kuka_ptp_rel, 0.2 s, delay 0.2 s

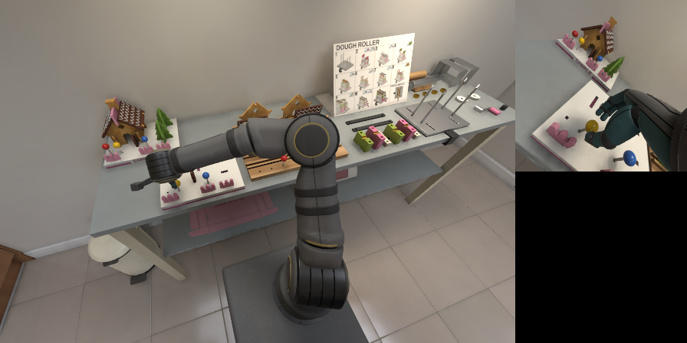R joints 23 43 81 110 -87 61 94, 454 269 942, 1 8 -100, 100 -1 1, 32, tips 13 17 104, 18 61 105, 4 61 106. Torso joints 507. Base. Head -18 52. Camera 11 136 1472, 59 -19 -79, -31 -95 0

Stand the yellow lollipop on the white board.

PTP_REL {A1 0.00, A2 -0.01, A3 -0.10, A4 0.14, A5 -0.11, A6 -0.10, A7 0.17}
GRIP(32.2)
